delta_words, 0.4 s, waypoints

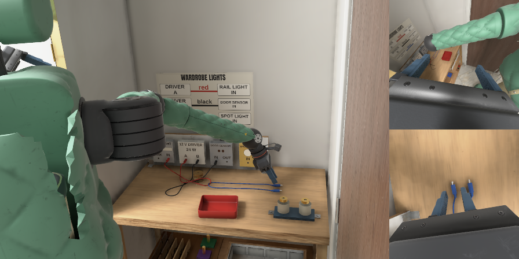R 281 852 1542, 44 90 -7, -15 0 -99, 32. L -460 250 1139, 85 50 16, 0 32 -95, 110. Base. Camera 893, -3 36 93, 100 7 0

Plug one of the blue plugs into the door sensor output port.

R right 4 down 25 tipaway 0 L right 1 tipaway 0 B500500500
